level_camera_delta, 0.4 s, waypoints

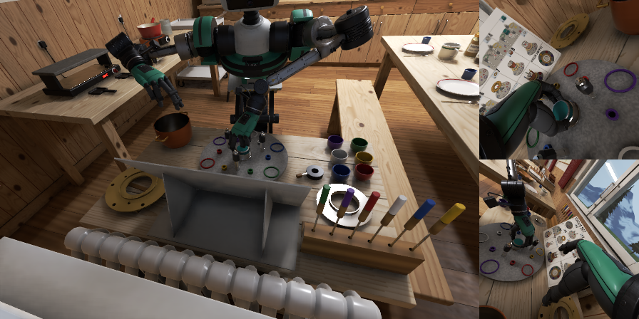R -253 317 638, 20 97 -16, 74 -25 -62, 96, tips 15 -12 123, 23 106 124, 6 106 125, -10 40 67, -21 39 60. L -29 506 629, 3 100 -3, 72 0 70, 39, tips 15 -19 124, 24 -73 125, 6 -75 125, -10 -42 58, -21 -41 53. Base. Camera 1261, -5 67 74, 100 7 0

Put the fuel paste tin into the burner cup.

R500500500t500500500i500500500m500500500r500500500l500500500 L501502500500500499500t500501500i500499500m500499500r501500500l500500500
